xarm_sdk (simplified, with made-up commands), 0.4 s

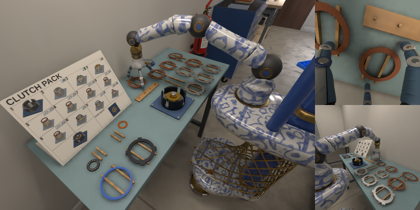R 656 150 25, -2 -10 -99, 25 96 -10, 142, tips 0 -88 144, 77 44 143, -76 44 143. Base. Camera 82 780 604, 42 -59 -69, -81 -58 0
arm.set_servo_cartesian([656.3, 149.8, 25.1, -174.2, 0.3, 165.6])
arm.set_gripper_position(850)
arm.move_thumb(0.0, -88.2, 143.6)
arm.move_index(76.6, 44.0, 143.0)
arm.move_middle(-76.2, 43.6, 143.0)
base.move(0.0, 0.0, 0.0)

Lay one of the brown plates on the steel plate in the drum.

arm.set_servo_cartesian([656.0, 149.3, 21.3, -174.2, 0.3, 165.6])
arm.move_thumb(0.0, -88.4, 142.9)
arm.move_index(72.5, 42.0, 144.5)
arm.move_middle(-72.2, 41.1, 144.5)
